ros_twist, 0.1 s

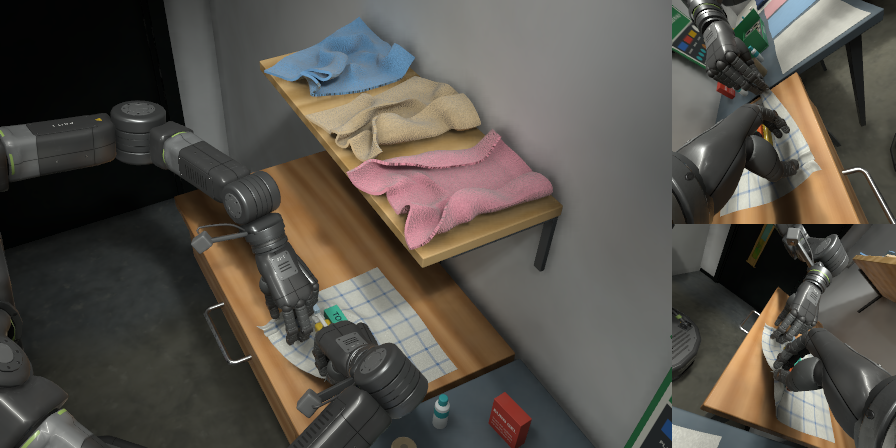R 495 -253 848, 1 26 -97, 3 97 26, 0, tips 17 40 125, 24 52 125, 8 49 126, -10 43 56, -22 42 51. L 478 -115 819, -1 1 -100, -16 99 1, 45, tips 15 -17 125, 24 -77 126, 6 -77 126, -10 -40 66, -21 -39 60. Base. Camera 207 -861 1771, 32 66 -68, 89 -45 -1

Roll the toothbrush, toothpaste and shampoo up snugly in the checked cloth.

right_twist: {linear: {x: 0.000, y: 0.000, z: 0.000}, angular: {x: 0.00, y: 0.00, z: 0.00}}
right_gripper: {position: 0.000}
right_thumb: {thumb_x: 0.000, thumb_y: 0.000, thumb_z: 0.000}
right_index: {index_x: 0.000, index_y: 0.000, index_z: 0.000}
right_middle: {middle_x: 0.000, middle_y: 0.000, middle_z: 0.000}
right_ring: {ring_x: 0.000, ring_y: 0.000, ring_z: 0.000}
right_little: {little_x: 0.000, little_y: 0.000, little_z: 0.000}
left_twist: {linear: {x: -0.007, y: -0.028, z: -0.015}, angular: {x: 0.00, y: 0.00, z: 0.00}}
left_gripper: {position: 0.045}
left_thumb: {thumb_x: 0.000, thumb_y: 0.000, thumb_z: 0.000}
left_index: {index_x: 0.000, index_y: 0.000, index_z: 0.000}
left_middle: {middle_x: 0.000, middle_y: 0.000, middle_z: 0.000}
left_ring: {ring_x: 0.000, ring_y: 0.000, ring_z: 0.000}
left_little: {little_x: 0.000, little_y: 0.000, little_z: 0.000}
cmd_vel: {linear: {x: 0.000, y: 0.000}, angular: {z: 0.00}}
